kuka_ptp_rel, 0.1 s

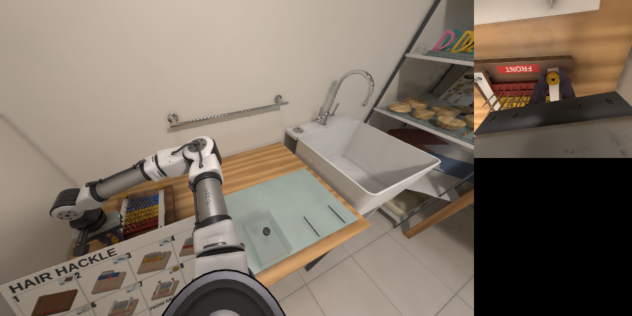R joints 3 96 -101 106 93 -77 -97, 557 369 827, 0 0 -100, -34 94 1, 24. Torso joints 617. Base. Camera 252 -15 1416, 74 -14 -66, -18 -98 0

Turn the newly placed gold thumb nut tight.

PTP_REL {A1 -0.08, A2 0.44, A3 -0.14, A4 0.08, A5 0.29, A6 0.24, A7 12.46}
GRIP(0.0)
SET_torso({t1 -1.3})
